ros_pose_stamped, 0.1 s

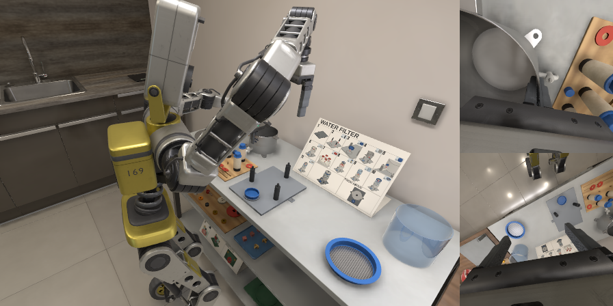R 363 -176 515, 0 0 -100, 0 100 0, 110. L 581 365 71, 0 0 -100, -97 -24 0, 2. Base. Camera -68 -728 767, 36 77 -53, 91 -40 3
right_pose: {position: {x: 0.3632, y: -0.1763, z: 0.5148}, orientation: {x: 0.001, y: 1.000, z: 0.001, w: 0.000}}
right_gripper: {position: 0.1100}
left_pose: {position: {x: 0.5810, y: 0.3651, z: 0.0709}, orientation: {x: 0.787, y: -0.618, z: 0.000, w: 0.001}}
left_gripper: {position: 0.0025}
base: {forward: 0.0000, left: 0.0000, turn_left: 0.000}

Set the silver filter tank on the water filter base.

left_pose: {position: {x: 0.5810, y: 0.3651, z: 0.0744}, orientation: {x: 0.787, y: -0.617, z: -0.001, w: 0.002}}
left_gripper: {position: 0.0000}
base: {forward: 0.0001, left: 0.0000, turn_left: 0.000}
